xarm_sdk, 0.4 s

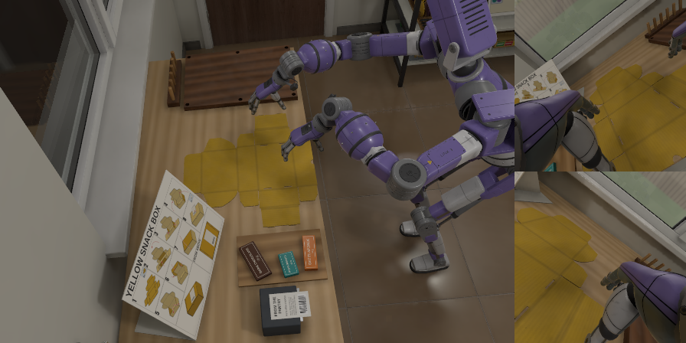R 704 -211 90, -5 0 -100, 100 -1 -5, 96, tips 15 -12 123, 21 106 124, 4 106 125, -13 107 122. L 607 85 183, -3 1 -100, -100 0 3, 96, tips 15 12 123, 21 -106 124, 4 -106 125, -13 -107 122. Base. Camera 733 1101 1429, 2 -61 -80, -100 6 -7
right.set_servo_cartesian([704.4, -210.5, 90.1, -177.3, -0.1, 89.7])
right.set_gripper_position(850)
right.move_thumb(14.9, -12.1, 123.0)
right.move_index(21.1, 105.7, 124.2)
right.move_middle(4.0, 106.3, 125.3)
right.move_ring(-12.5, 106.7, 121.6)
left.set_servo_cartesian([606.6, 85.5, 183.0, 178.2, 0.3, -90.2])
left.set_gripper_position(850)
left.move_thumb(15.1, 12.0, 123.1)
left.move_index(21.1, -105.7, 124.2)
left.move_middle(4.0, -106.3, 125.3)
left.move_ring(-12.5, -106.9, 121.6)
base.move(0.0, 0.0, 0.0)

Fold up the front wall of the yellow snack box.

right.set_servo_cartesian([716.3, -211.2, 60.1, -177.4, 0.0, 89.6])
right.move_thumb(14.9, -12.0, 123.1)
left.set_servo_cartesian([675.4, 157.3, 116.9, 177.6, 0.2, -90.4])
base.move(0.1, 0.1, 0.0)
